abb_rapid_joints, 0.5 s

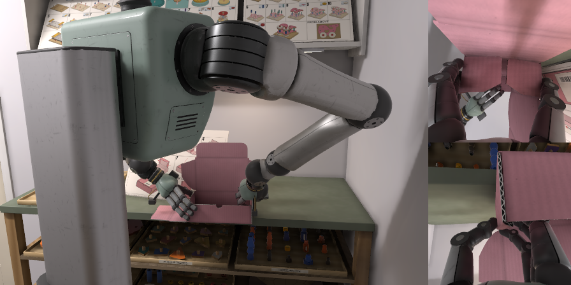R joints 74 28 -125 106 4 -41 2, 530 28 58, 58 48 -66, -64 77 0, 16, tips 0 -11 141, 23 15 147, 0 23 147, -23 5 145. L joints 53 74 -111 117 5 -3 -39, 408 197 41, 44 -63 -64, 82 57 -1, 126, tips 0 82 142, 23 -68 148, 0 -70 148, -23 -72 146. Torso joints 860. Base. Camera -431 -592 508, 76 62 -21, 63 -78 -2
T_ROB_R: MoveAbsJ [74.3,28.0,-124.6,105.9,3.6,-41.0,2.3], vmax, fine, tool0;
T_ROB_R: g_MoveTo 16.0;
T_ROB_R: Set_thumb [0.0,-10.6,141.0];
T_ROB_R: Set_index [23.0,15.4,147.5];
T_ROB_R: Set_middle [0.0,23.1,147.1];
T_ROB_R: Set_ring [-23.0,4.8,145.3];
T_ROB_L: MoveAbsJ [53.3,73.6,-111.5,116.8,5.0,-3.3,-39.1], vmax, fine, tool0;
T_ROB_L: g_MoveTo 126.1;
T_ROB_L: Set_thumb [0.0,81.7,141.8];
T_ROB_L: Set_index [23.0,-68.0,148.1];
T_ROB_L: Set_middle [0.0,-70.2,147.7];
T_ROB_L: Set_ring [-23.0,-71.6,145.9];
Set_torso [859.5];
Set_base [0.0,0.0,0.0];

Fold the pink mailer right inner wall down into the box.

T_ROB_R: MoveAbsJ [73.9,27.6,-124.0,105.6,1.2,-41.2,3.8], vmax, fine, tool0;
T_ROB_R: g_MoveTo 1.3;
T_ROB_R: Set_thumb [0.0,9.0,130.1];
T_ROB_R: Set_index [23.0,11.8,145.9];
T_ROB_R: Set_middle [0.0,23.5,147.2];
T_ROB_R: Set_ring [-23.0,-12.8,137.3];
T_ROB_L: MoveAbsJ [53.4,73.7,-111.4,117.0,4.9,-3.3,-39.2], vmax, fine, tool0;
T_ROB_L: g_MoveTo 118.9;
T_ROB_L: Set_thumb [0.0,76.7,143.8];
T_ROB_L: Set_index [23.0,-64.8,148.8];
T_ROB_L: Set_middle [0.0,-69.9,148.3];
T_ROB_L: Set_ring [-23.0,-71.0,146.4];
Set_torso [858.6];
